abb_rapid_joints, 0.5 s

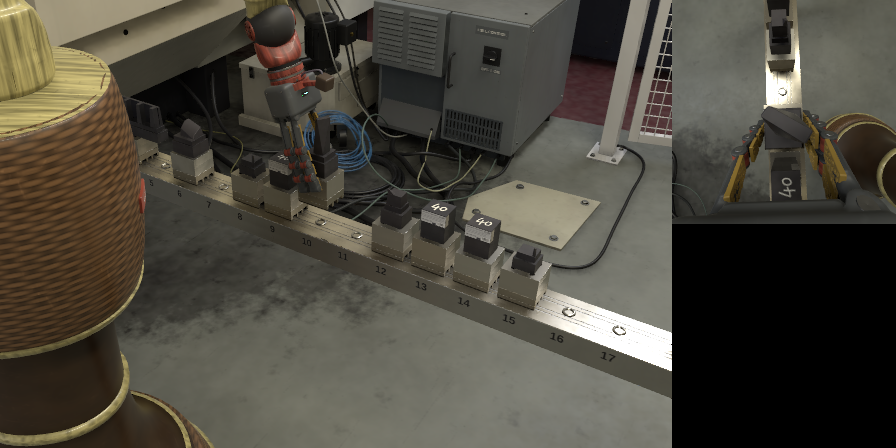R joints -34 33 45 92 -77 20 -29, 492 195 704, 26 -24 -94, -67 -74 1, 55. Torso joints 243. Base. Camera 344 -998 1378, 12 83 -55, 99 -15 0
MoveAbsJ [-33.6,33.1,44.8,91.9,-76.7,20.4,-29.3], vmax, fine, tool0;
g_MoveTo 55.4;
Set_torso [242.6];
Set_base [0.0,0.0,0.0];

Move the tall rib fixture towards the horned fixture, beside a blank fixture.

MoveAbsJ [-33.8,35.0,48.3,87.5,-80.1,20.1,-25.6], vmax, fine, tool0;
g_MoveTo 44.4;
Set_base [-0.1,-0.1,0.0];
